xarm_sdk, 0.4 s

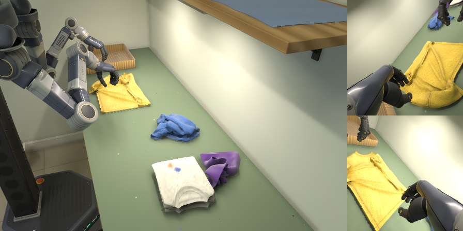R 406 50 934, 8 4 -100, 90 43 9, 20, tips 15 29 125, 21 64 125, 4 64 125, -13 65 122, -28 67 109. L 386 356 933, 8 -3 -100, -94 34 -9, 25, tips 15 -27 125, 21 -67 125, 4 -67 125, -12 -67 121, -28 -70 109. Base. Camera 353 -1200 1563, 25 79 -56, 96 -29 1
right.set_servo_cartesian([406.3, 49.7, 934.1, 174.9, 0.2, 115.3])
right.set_gripper_position(177)
right.move_thumb(15.2, 29.2, 124.7)
right.move_index(21.0, 64.0, 125.3)
right.move_middle(4.3, 64.4, 125.4)
right.move_ring(-12.6, 64.7, 121.9)
right.move_little(-27.7, 67.1, 109.2)
left.set_servo_cartesian([386.1, 355.9, 932.8, -174.9, 0.2, -110.0])
left.set_gripper_position(221)
left.move_thumb(15.3, -26.9, 124.8)
left.move_index(21.0, -66.9, 125.3)
left.move_middle(3.9, -67.0, 125.0)
left.move_ring(-12.3, -67.1, 121.2)
left.move_little(-27.8, -69.6, 109.0)
base.move(0.0, 0.0, 0.0)

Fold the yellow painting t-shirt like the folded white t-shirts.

right.set_servo_cartesian([390.1, 48.5, 920.6, 176.2, 0.3, 112.4])
right.set_gripper_position(246)
right.move_thumb(15.2, 25.2, 124.7)
right.move_index(21.0, 68.0, 125.3)
right.move_middle(4.3, 68.4, 125.4)
right.move_ring(-12.6, 68.7, 121.9)
right.move_little(-27.7, 71.1, 109.2)
left.set_servo_cartesian([431.3, 348.5, 918.7, -176.4, -0.1, -107.2])
left.set_gripper_position(195)
left.move_thumb(15.3, -27.9, 123.8)
left.move_index(21.0, -64.9, 125.3)
left.move_middle(3.9, -64.9, 125.0)
left.move_ring(-12.3, -66.1, 121.2)
left.move_little(-27.8, -67.6, 109.0)
